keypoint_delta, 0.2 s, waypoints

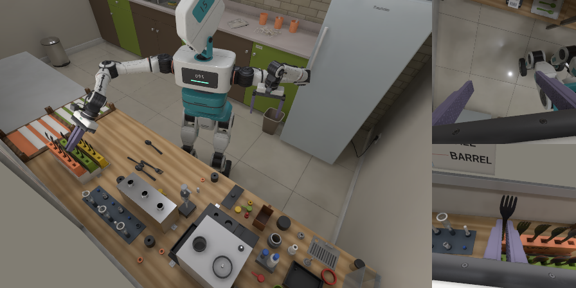R -649 779 647, -51 61 -60, -77 0 64, 8. L 291 752 905, 0 100 0, -97 0 24, 128. Base. Camera 1016, 3 75 66, 100 -4 0

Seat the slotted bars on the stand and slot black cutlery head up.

R490513502499489493510489481 L500500500 B500500500
